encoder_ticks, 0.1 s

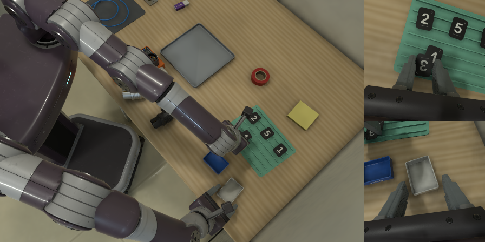R joints 6 71 9 61 75 40 57, 660 -119 24, 42 57 -70, 81 -58 0, 63. L joints -20 83 13 19 147 -61 90, 663 85 22, 28 40 -87, 82 -58 0, 32. Torso joints 709. Camera 557 -217 875, -9 33 -94, 97 25 0
2122,2861,2153,2743,2907,2499,2698,63,1823,2989,2196,2269,3720,1356,3072,32,709

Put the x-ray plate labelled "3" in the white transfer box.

2122,2861,2153,2743,2907,2500,2698,59,1822,2987,2199,2270,3719,1357,3074,29,709
